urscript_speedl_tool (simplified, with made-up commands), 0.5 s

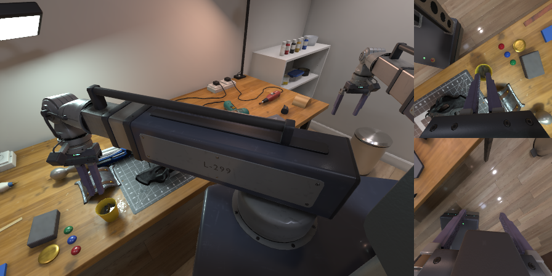R 613 444 739, 0 100 0, 99 0 -12, 80. L -323 438 327, 5 97 -23, -98 0 -19, 13. Camera 1313, -1 62 79, 100 2 0

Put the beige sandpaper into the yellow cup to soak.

right: speedl(in_tool([0.000, 0.000, 0.000, 0.00, 0.00, 0.00]), a=5)
right: rq_move(0)
left: speedl(in_tool([-0.022, -0.001, -0.006, 0.00, 0.00, 0.00]), a=5)
left: rq_move(166)
